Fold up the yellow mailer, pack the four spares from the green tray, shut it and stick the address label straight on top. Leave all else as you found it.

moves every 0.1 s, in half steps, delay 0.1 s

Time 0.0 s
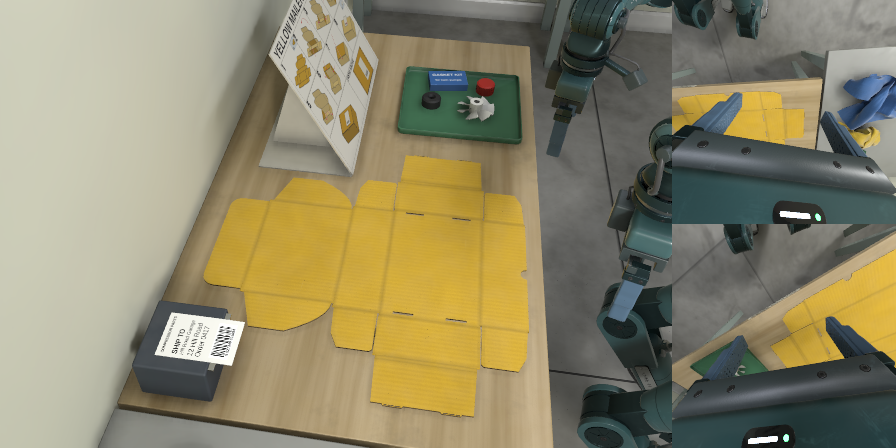C546 R595682478500600500456500410110e642640536 L587664384500600500456500410110e629630325

hold
B504501505
B514502519
B527505537
B538507552
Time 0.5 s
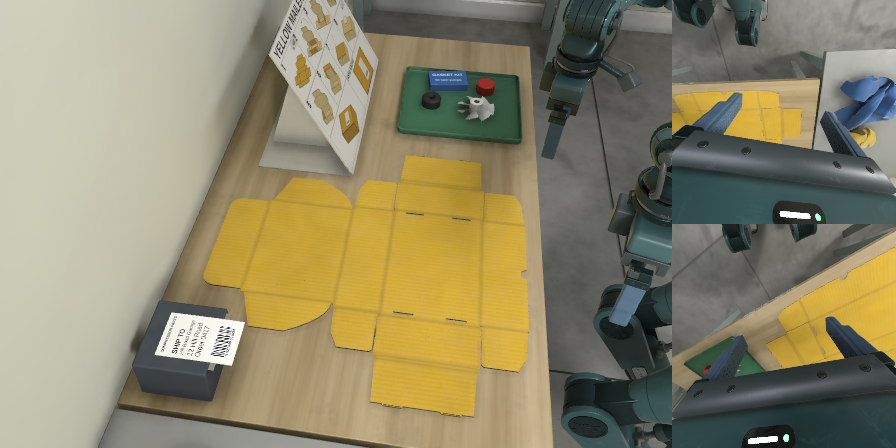C546 R587682474500600500461499408110e631640535 L585664380500600500461499408110e630630323

B544509560
B545509561
B541508555
B532506544
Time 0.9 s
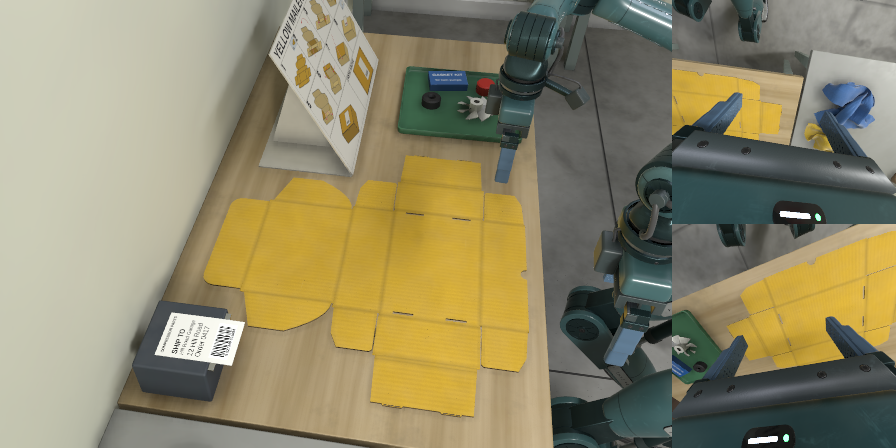C546 R563682459500600500478500402110e596640527 L578664366500600500478500402110e632630319

B519504527
B506501510
hold
hold
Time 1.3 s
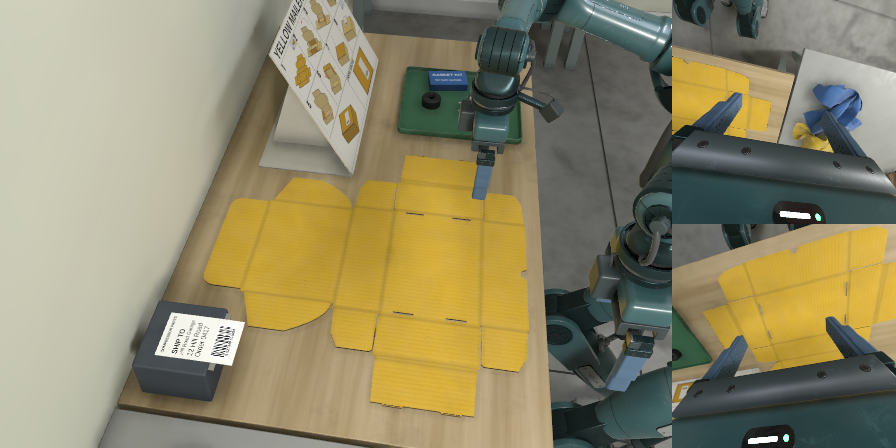C546 R557682455500600500483500401110e586640523 L577664362500600500483500402110e633630318

hold
hold
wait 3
L496502499500500503500
L487506497500500506500
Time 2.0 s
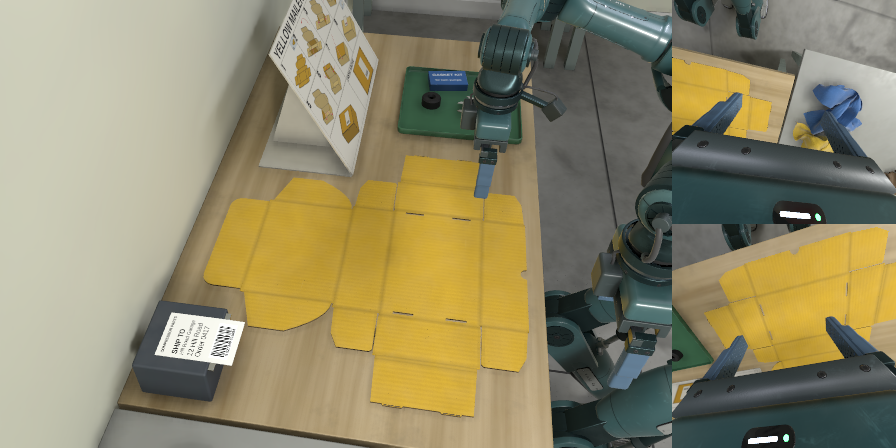C546 R558682455500600500483500401110e587640524 L577664362500600500483500402110e633631317

L479508497499498510500
L471512496498498514500e501504499
L464514495500500518500e503508497
L457514491500500521500e502514494
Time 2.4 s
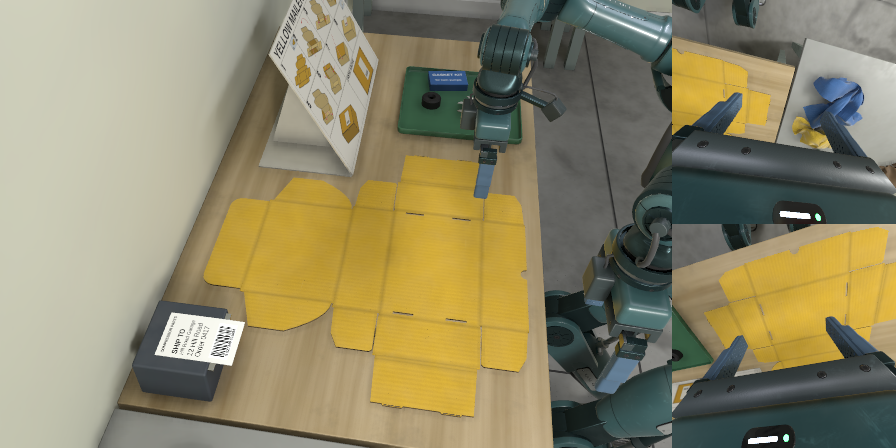C546 R557682455500600500483500401110e587640524 L571666362491600499484498401110e633632317

L450514490499500526500e498518493
L443514492498502530500e498520493
L437512492498502533500e498520493
L432510493498504536500e498522493
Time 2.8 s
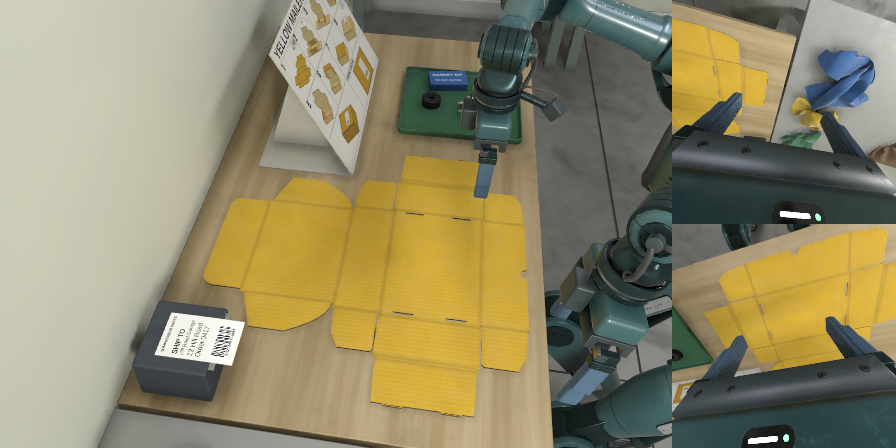C546 R557682455500600500483500401110e587640524 L560670360471596498483493402110e633636315

L428506497495508539500e495524493
L425500500494512543500e497528492
L422494506493516547500
L426486514492518549500
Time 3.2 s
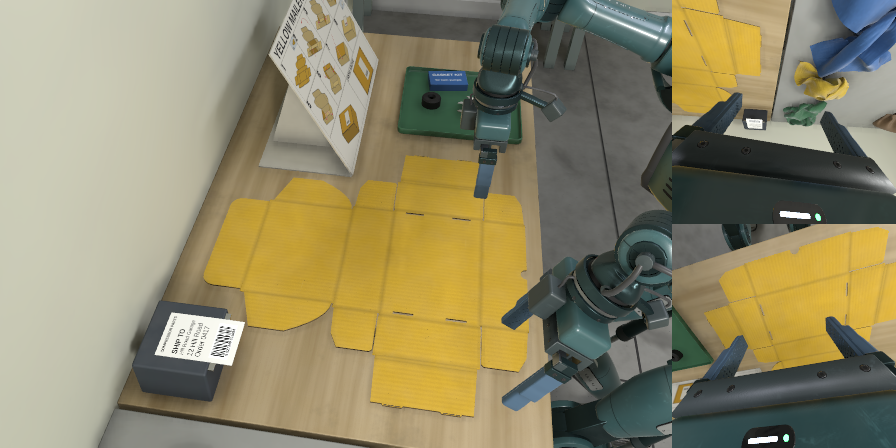C546 R557682455500600500483500401110e587640524 L544670360444583499480485403110e632642314

L429478525490522550500
L434472538489528552500e490532494
L442464550488532553500e487534494
L453460565486538555500e483532498
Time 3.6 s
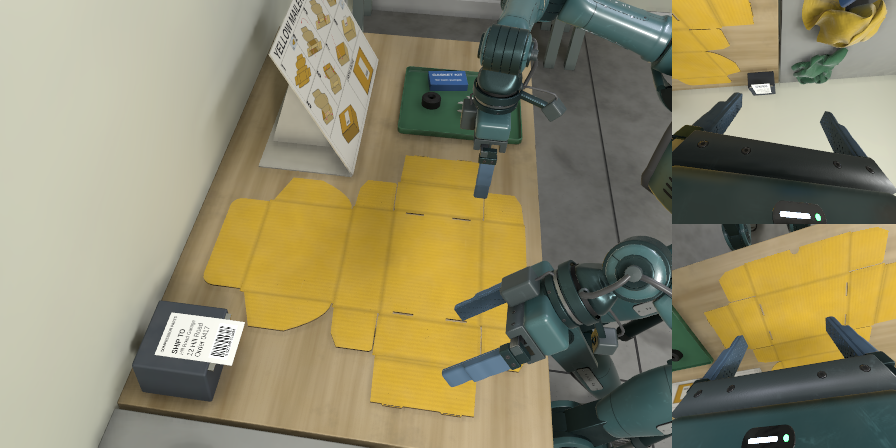C546 R558682455500600500483500401110e587640524 L529665366418556507471468410110e629649313

L468456581485542556500e482530500
L486454597484548558500e482530500
L505458609482552556500e482528500
L527462617481556555500
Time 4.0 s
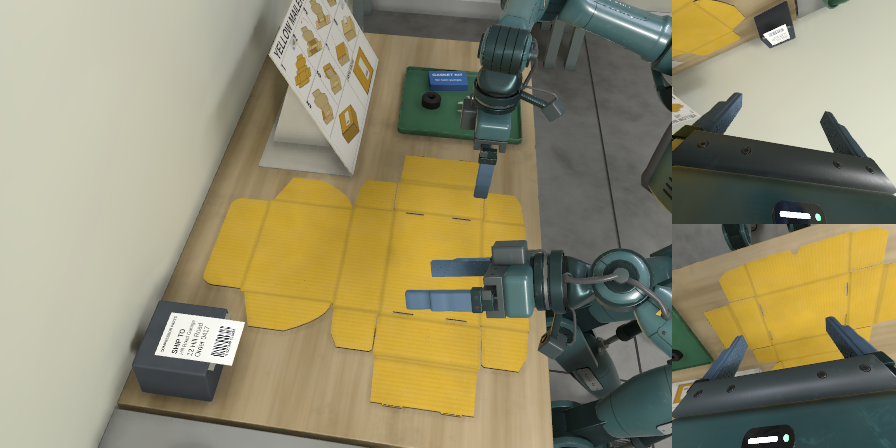C546 R557682455500600500483500401110e587640524 L524656385408521532462444427110e624656313

L547470625478560555500
L567478626476562554500
L587488622478564552500
L602498614477568549500
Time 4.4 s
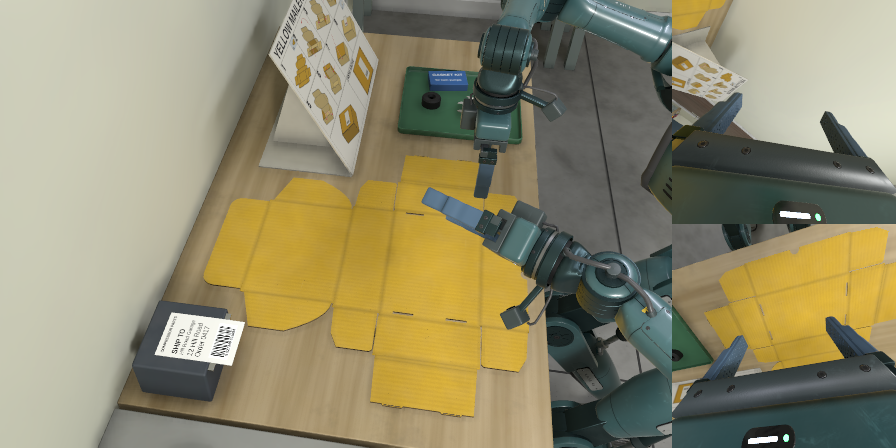C546 R557682455500600500483500401110e587640524 L536650412428495569463418456110e619661314

L611512601474570544500
L614524583473568540500
L611542564467568535500
L599556542463562526500
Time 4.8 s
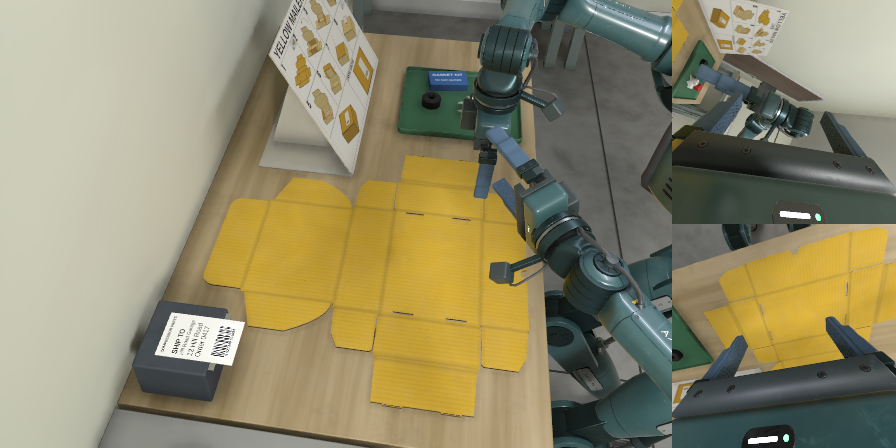C546 R558682455500600500483500401110e587640524 L560654432474495596479403489110e613664315

L581564521460554521500
L564572503456546517500
L548576489451540513500
L533578475447532512500e472492510
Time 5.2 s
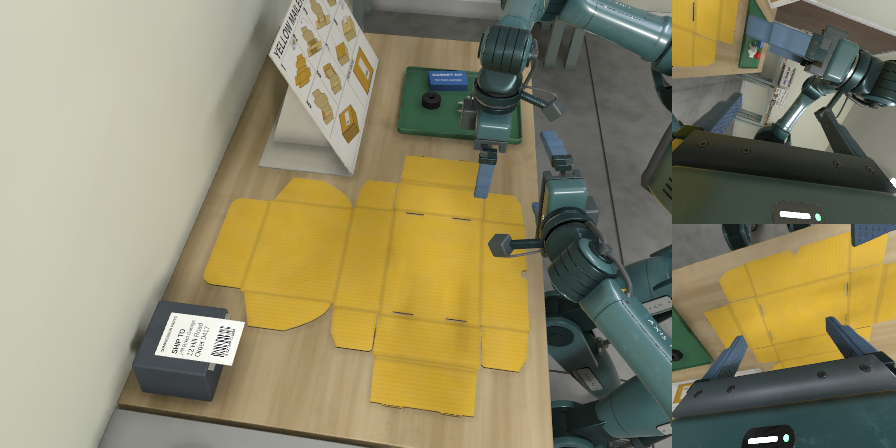C546 R558682455500600500483500401110e587640524 L577669436511525596497403525110e607665318

L516578464445526510500
L503574454445518510500
L491568447444512512500
L481558440445508510500
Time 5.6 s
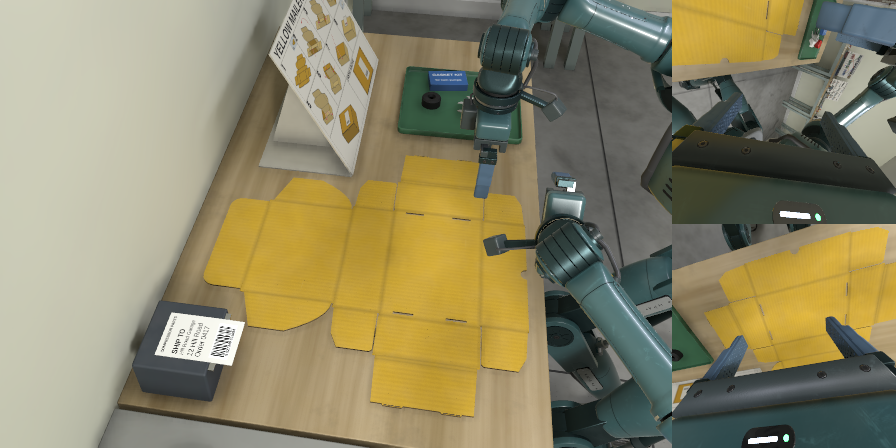C546 R557682455500600500483500401110e587640524 L579685427522562575512422561110e602664320

L474550439447502509500
L469540438450498511500
L468530440454496513500
L470522441458494511500e485486508
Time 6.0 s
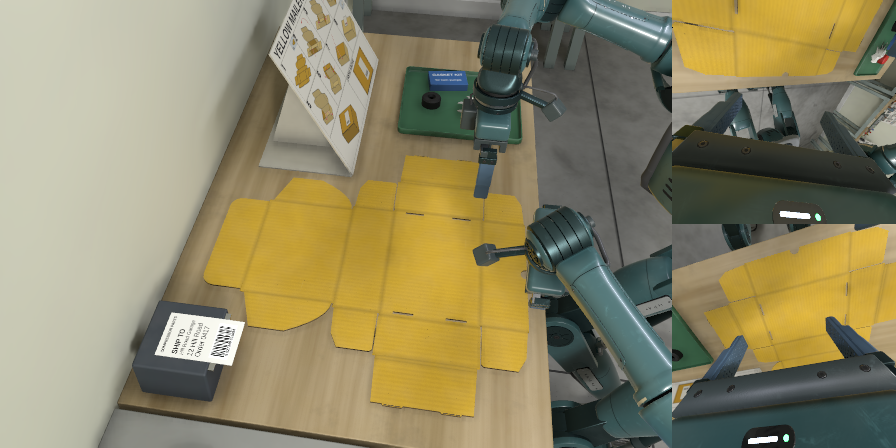C546 R557682455500600500483500401110e587640524 L573695413516588546518452586110e597662323

L470514447462492509500e489486509
L472508451468490509500e489488509
L476504457471490509500e490494505
L481500464475492507500e489490509
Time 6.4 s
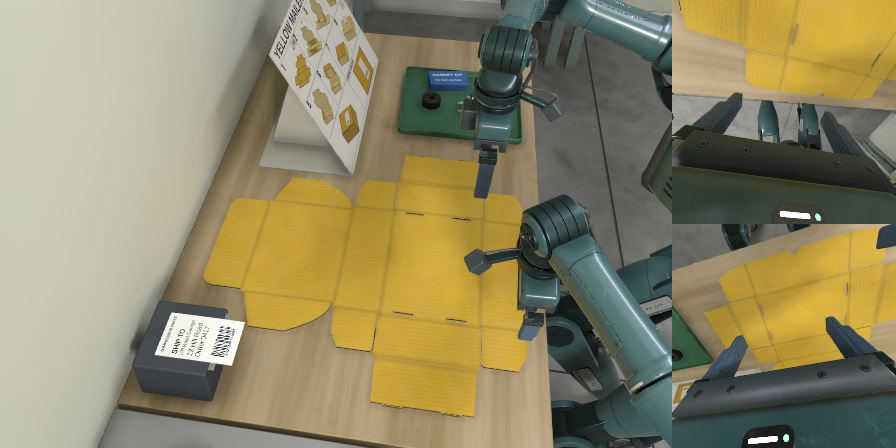C546 R557682455500600500483500401110e587640524 L566698402507597521514478597110e595660324

L484498473482494505500
L486498480488496505500
L492498488492498503500
L497500495496498502500
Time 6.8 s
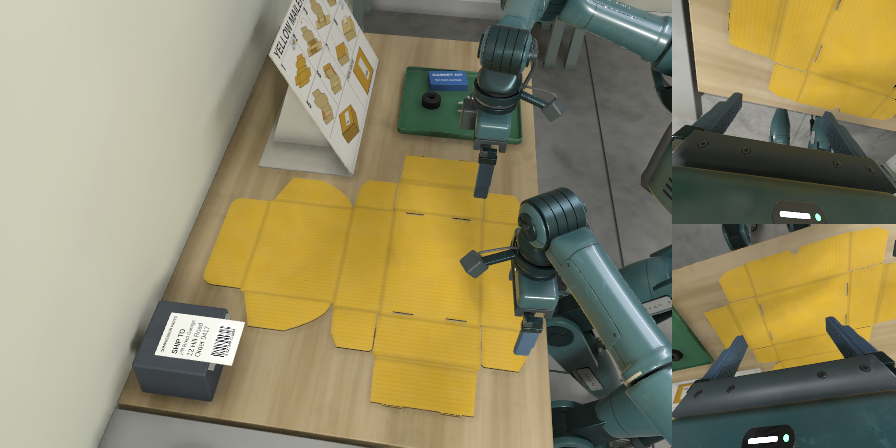C546 R557682455500600500483500401110e587640524 L563698396502600509511491599110e594659325

hold
hold
hold
hold
R511514512500544500460 L500500500500500500460
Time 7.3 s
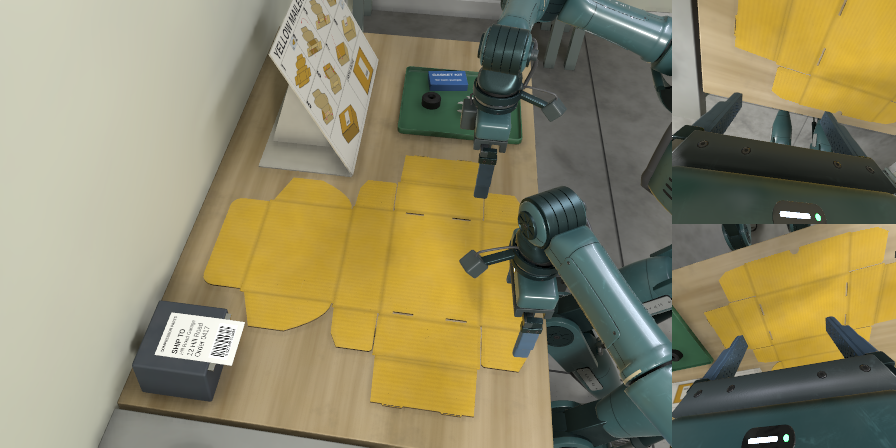C546 R557682455500600500483500401110e587640524 L562698396501600508510492599110e594659325

R518530524500588500460 L500500500500500500460
R522536530500602500460 L500500500500500500460
R522536530500602500464 L500500500500500500462
R522534530500604500500
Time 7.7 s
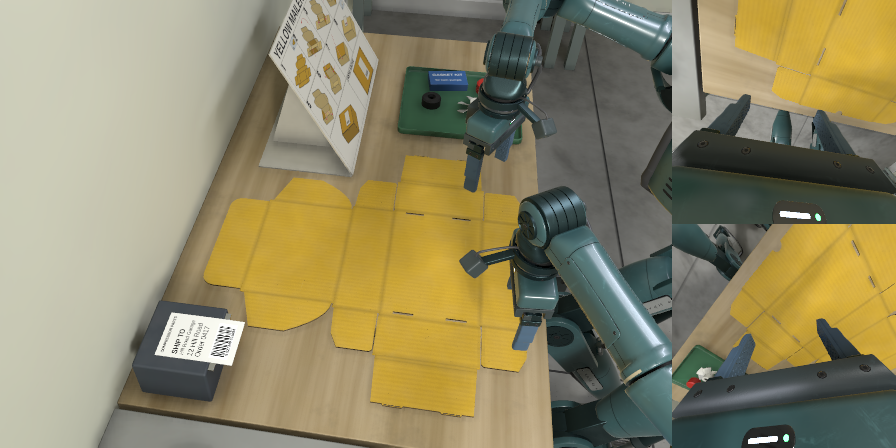C546 R562689461500600500423500436078e589641531 L562698396501600508510492599080e594659325

R522534530500604500500e518494534
R523534528500604500500
R523534528499604499500
R522536530497606497500
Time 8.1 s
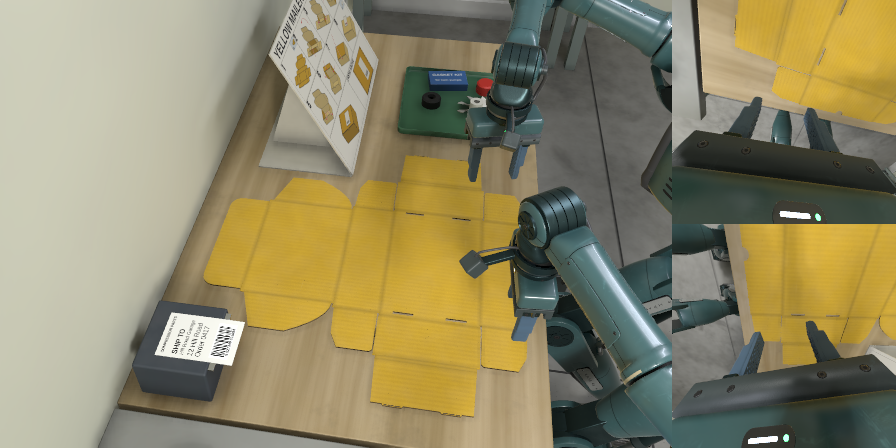C546 R567697467500600500400500509060e593641538 L562698396501600508510492599060e594659325

R522536530497608497500
R523534528496608496500e522498533
R523534528496608496500 L500504500
R522534530496610496500 L500528500
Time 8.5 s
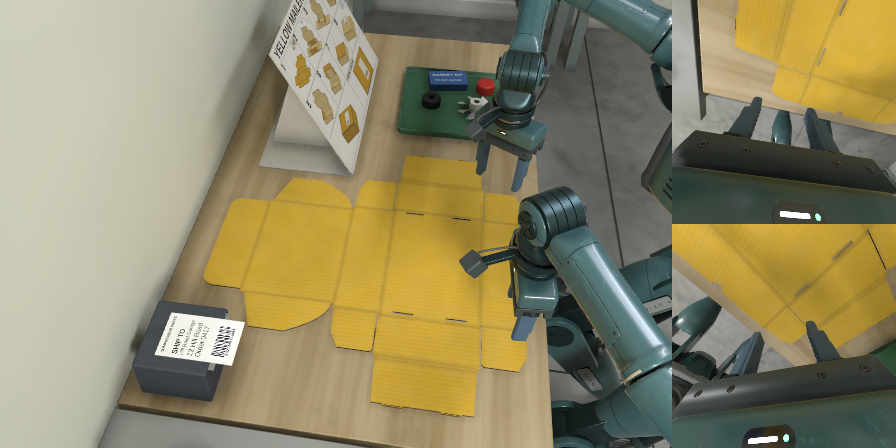C546 R572704473501600496439504579060e598641546 L562698396501600508510492599060e594659325

R522536530496610496500 L501556499
R521534527496608496500 L501568499
R521532524497600497500 L501564499
R514520518499562499500 L500538500
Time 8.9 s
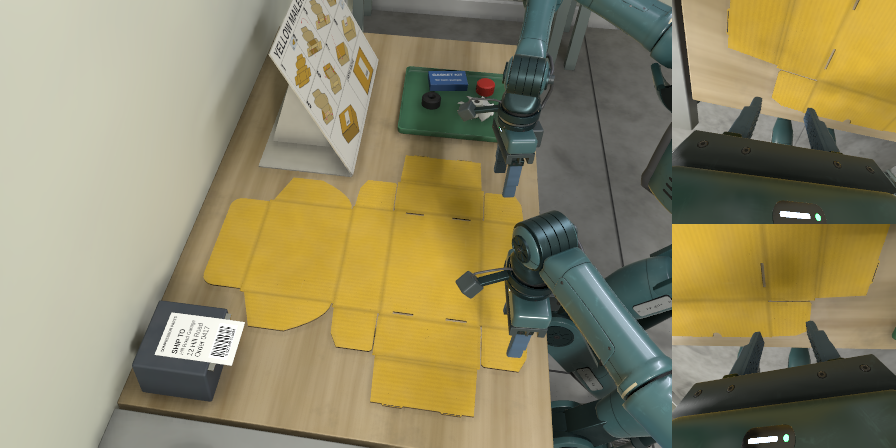C546 R576712479499600492514508599060e603643553 L563711396501600508510492599060e596663324

R505506507499522499500 L500512500
hold
R500500500500500500500
hold
R500508503 L500504500
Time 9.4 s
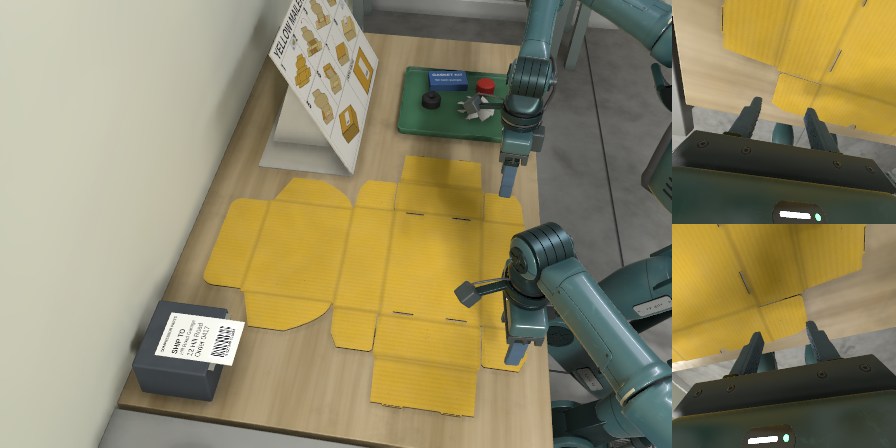C546 R577713480499600492524508597060e604644554 L563713396501600508510492599060e596663324

R502544510e499512501 L499524504
R504578517e498530506 L499546510499500499500
R504558514 L498554514
R500520506 L498554511
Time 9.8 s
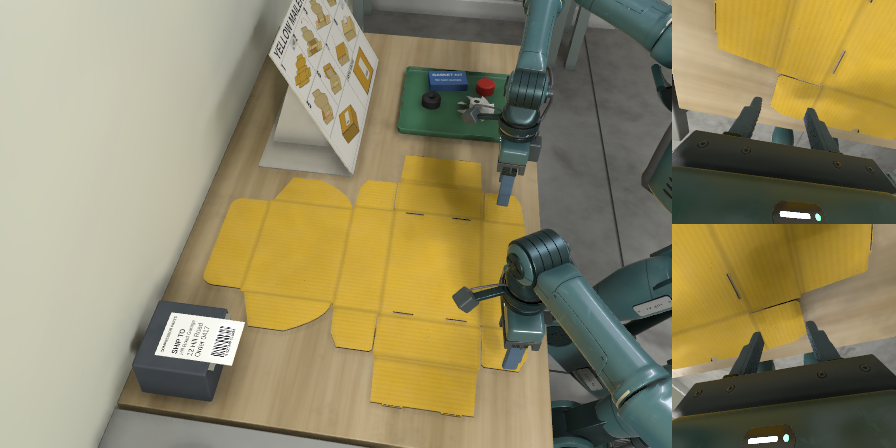C546 R578723483499600492524508597060e604648556 L563719397502600507510492599060e594665325

R500508500 L500540506
R500516500 L500526503
R500520500 L500518500
R500516500 L499516499
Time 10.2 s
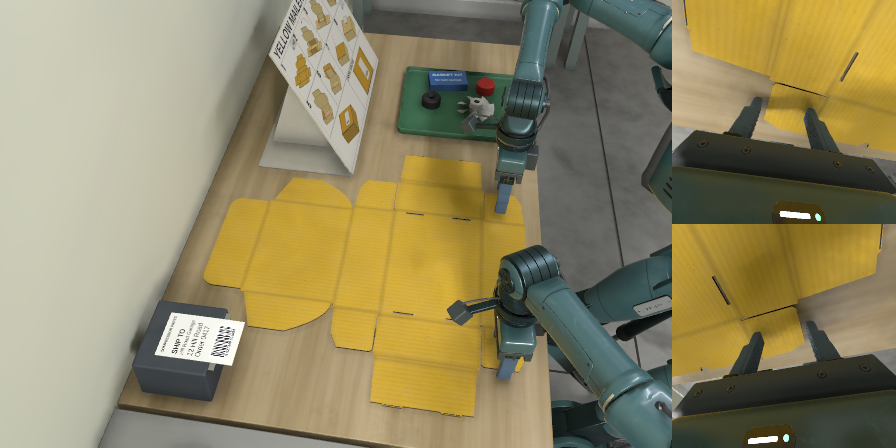C546 R578727483499600492523508597060e603650555 L563727399502600507510492599060e593668326

R500512500 L500516500
hold
hold
R498508490 L500508508
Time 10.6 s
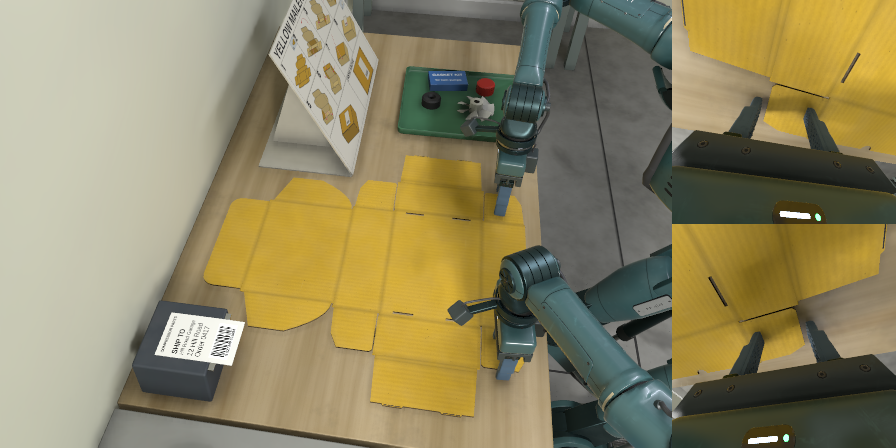C546 R578727483498600493523507597060e603650555 L563727399501600506510494599060e593668326

R496504483 L502504515
R498502482496500496500 L504500517504500496500
R498500487494500492500 L504500514504502490500
R498500493492498479500 L500498508503502479500
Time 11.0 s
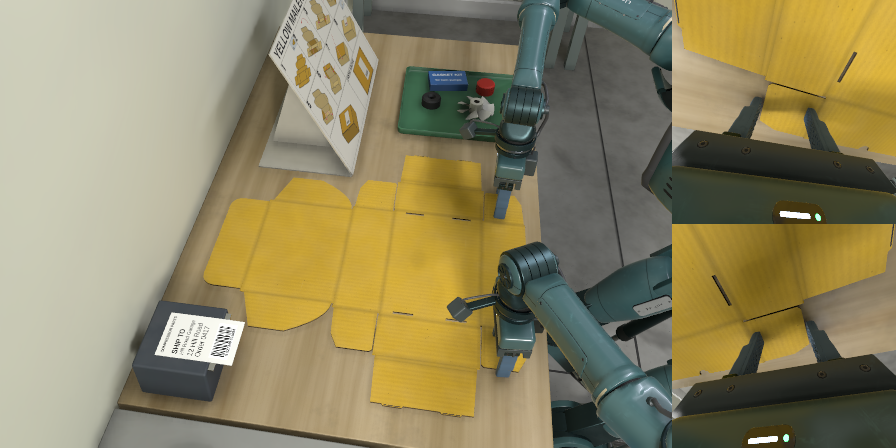C546 R577727481501600494524506597061e601650553 L563727400503600505510494599061e590668328

R500498494490496469500 L502496507501504469500
R500496494488494468500 L502494507501508466500
R500492494487490472500 L502490507501510469500
R502482494488488484500 L503482505506512481500
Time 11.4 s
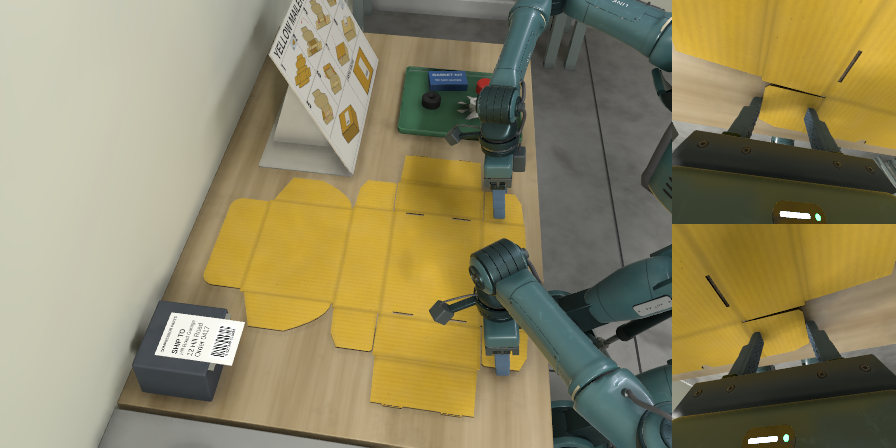C546 R577726481522597489522506597061e599654552 L563727401525597503512494599061e585669333

R504472493486488498500 L505472507514512494500
R501462487478496510500 L503460511524506503500
R498454482473502516500 L502454518532498507500
R494452471466506520500 L504452528539494508500
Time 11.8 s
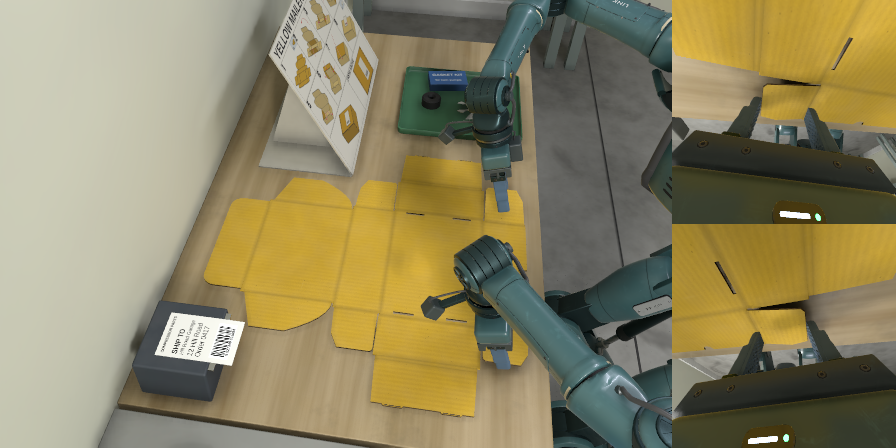C546 R578720480523595479516518597062e604653557 L563720401529595512517483597062e589668329

R492456461463506523500 L508456539542494510500
R492464452466506523500 L509464550540494512500
R491470441470508522500 L509470559538494512500
R488486436471508520500e499508499 L511484563533492508500
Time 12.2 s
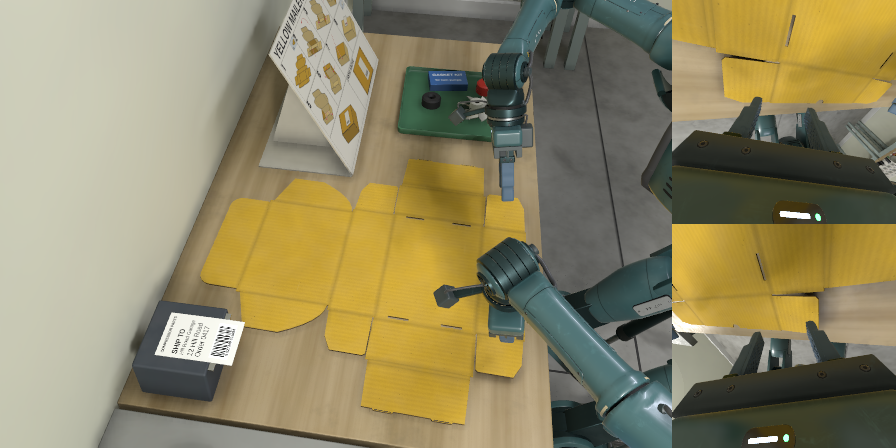C546 R576711471506589455515543589060e609655562 L565711411520589540516457589060e595667325

R489500437474506517500 L511500563529492507500e505506497
R491518444480508514500 L509518556525492508500e504506498
R490532451485508514500 L507532549517492507500
R493536459492504509500 L505536539510494504500
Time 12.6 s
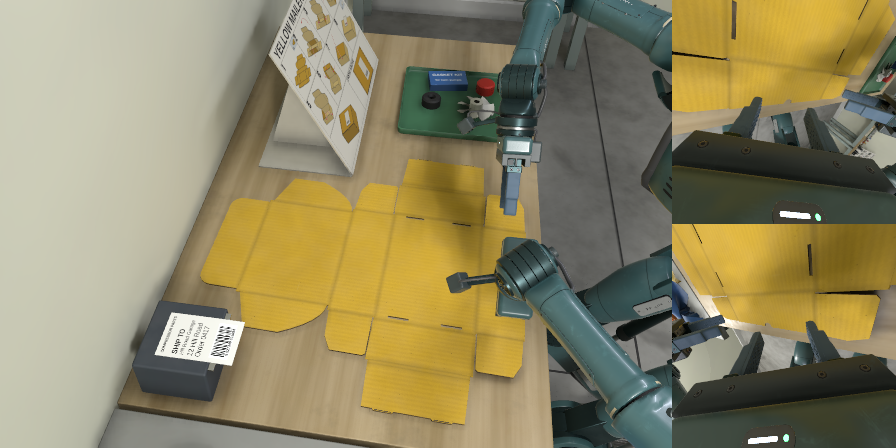C546 R574713458493580441514560579060e606658559 L568713424513580558514441579060e595669325

R495532469 L505534531
R496528483 L502528518
R500522494 L500522506
R500512500
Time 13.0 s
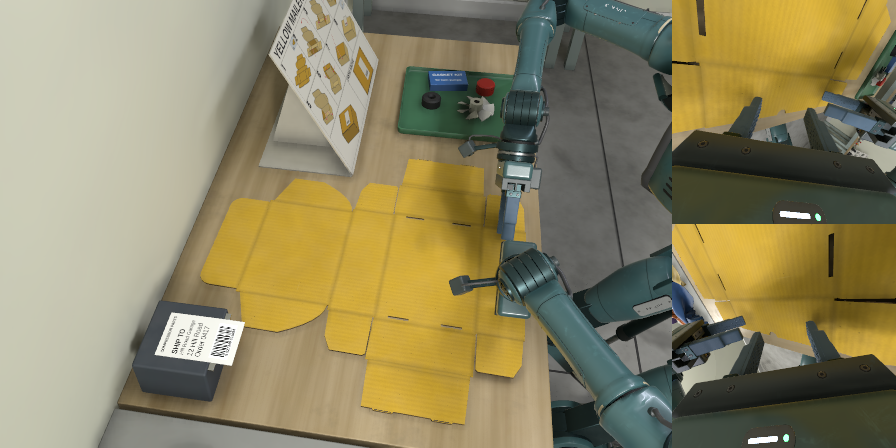C546 R573719452490579439513562578060e603662556 L568719429511579561513438578060e593672327

L501504499
hold
hold
R504482522513502498500 L496482472486502504500
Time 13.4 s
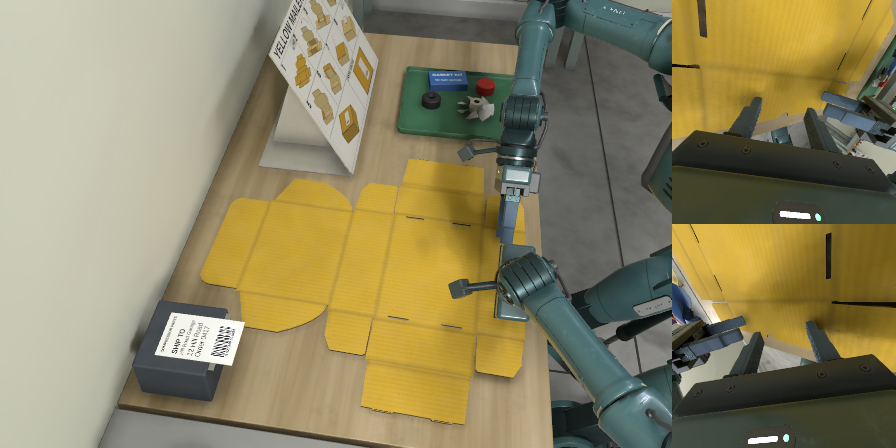C546 R573720452490579439513562578060e603662556 L569720429511579561513438578060e593672327

R508466545527502494500 L490466443473502506500
R512472559532502494500 L484474427468502506500
R515488564532502494500e512458505 L483494420469502505500
R515498567532504494500e513462506 L480502418469504505500
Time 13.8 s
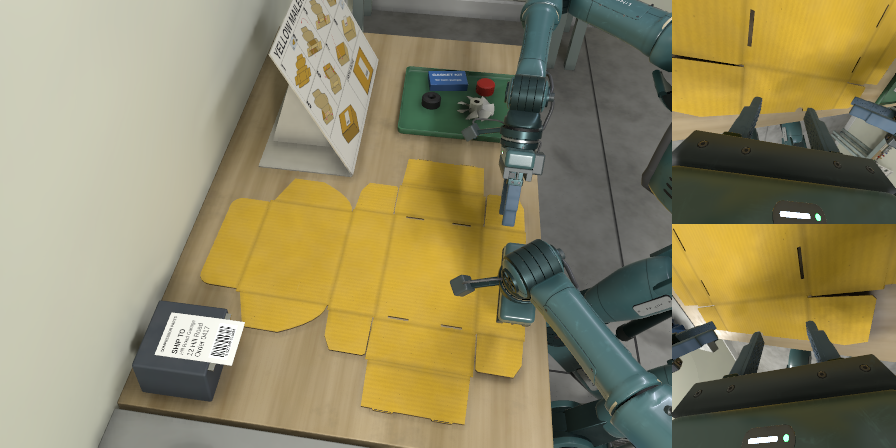C546 R575715464492590458517543589060e605653558 L565716415508590542517457589060e596667324

R515502567532502494500e512468505 L481502416469504505500
R514510566529502494500 L481506419471502506500
R512522559524502494500 L483514426475502504500
R506542532 L489540452
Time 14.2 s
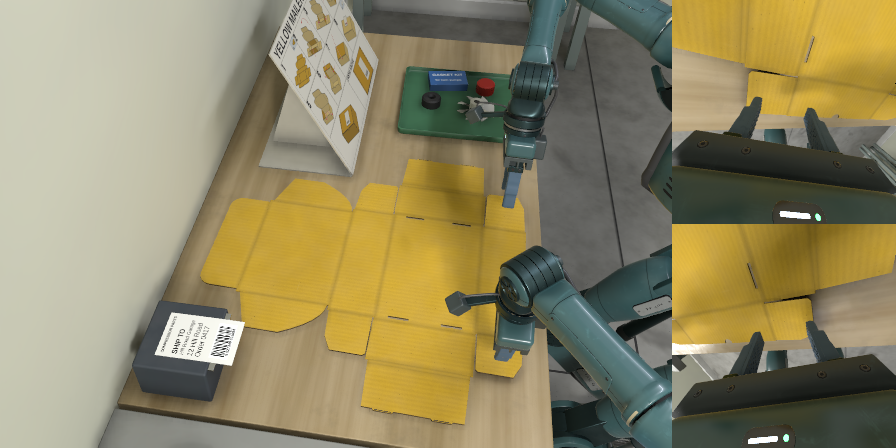C546 R578717478495597477520523595060e608648559 L561717397505597522520477595060e600665321

R502554510506500500500 L495560479494500500500
R501538499 L498544493
R500514497 L501516499
hold
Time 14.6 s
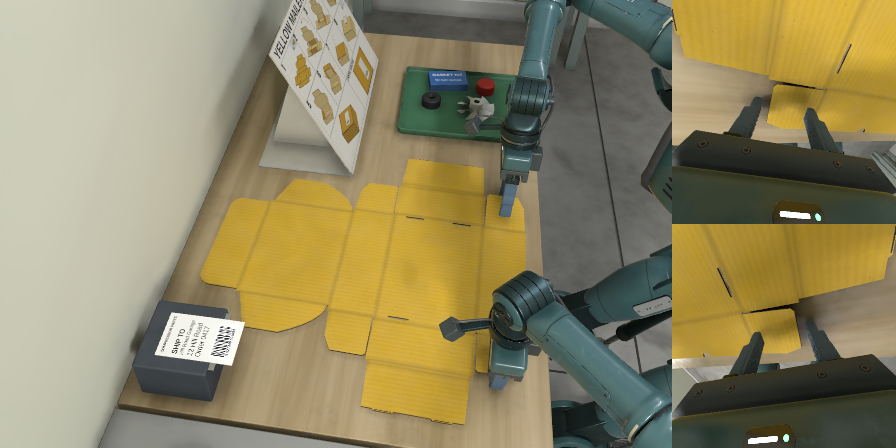C546 R579725479496598480520521596060e606652559 L560726394504598520520479596060e601667321

hold
R497500489 L501500514
R495500479 L503498524
R495488482494500500500 L503488521506500500500
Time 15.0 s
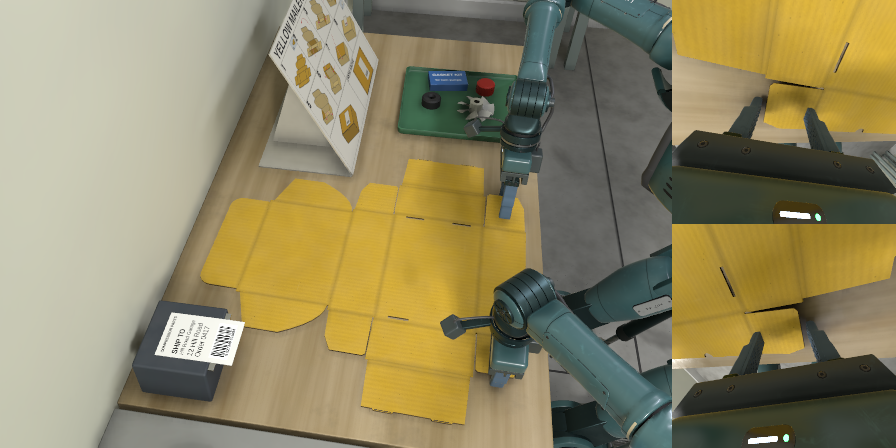C546 R578725477496598480520521596060e604652557 L561726397505598520520479596060e599667322

R497476489489500501500 L501478511510500498500
R498480490490500502500 L502482510510500498500
L502494507
hold
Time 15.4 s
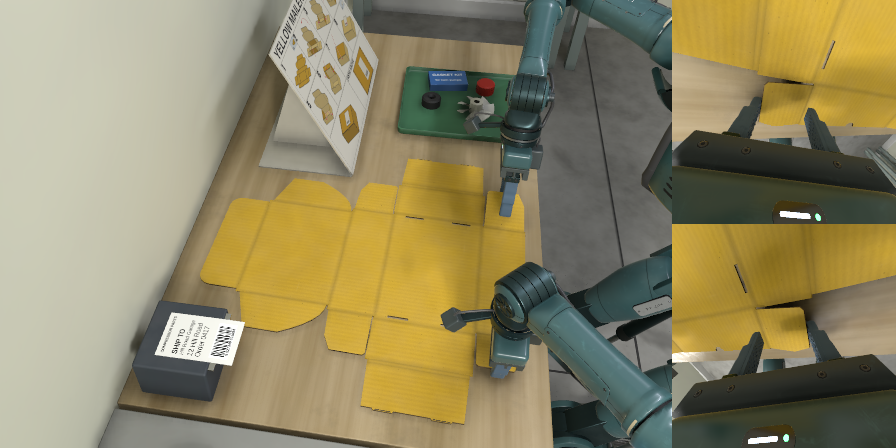C546 R578722476495597476520525595061e606651558 L561723398505597524519475595061e600667321

hold
R497484489487500502500 L502484515513500498500
R495468482478500504500e522498520 L503468524522500496500
R494462473475500507500 L506462532525502496500
R494464468476500506500 L506464535525500496500
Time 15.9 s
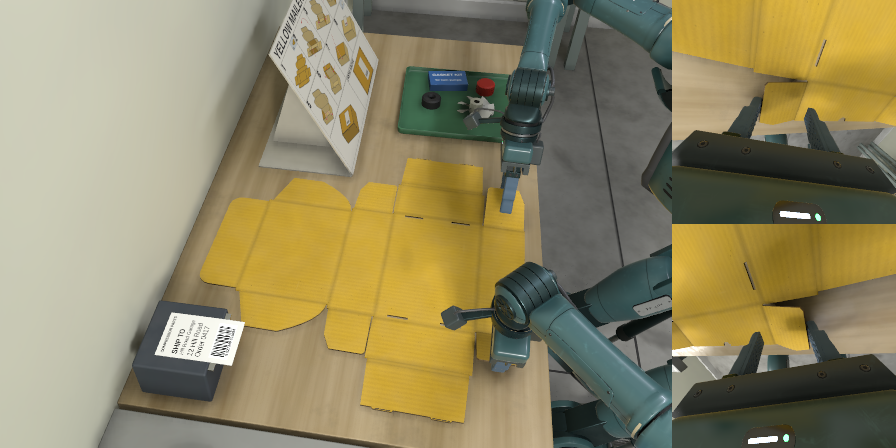C546 R577717474493594467519534592060e609651561 L561718401507594533519466592060e601666321

R492466455478500504500 L510464543522500496500
R488470447478500504500 L512468553521500495500
R487480440476500506500 L511482560524500494500
R488494438476500506500 L512498562525500496500
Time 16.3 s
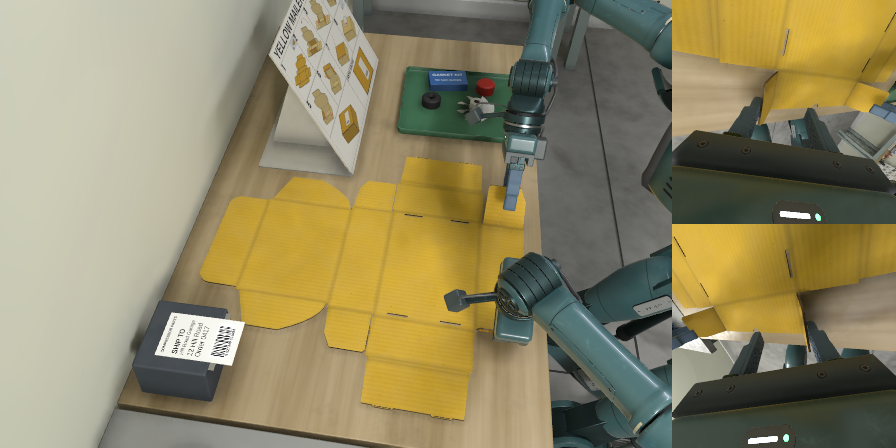C546 R575710464490587451518550585060e607653560 L563711411510587548518451585060e600666322

R488516444480500504500 L512516556521500497500e486510509
R490532451483500504500 L509530550515500498500e484510509
R492536461e476524476 L507534541510500498500
R493534469e476512476 L505534531
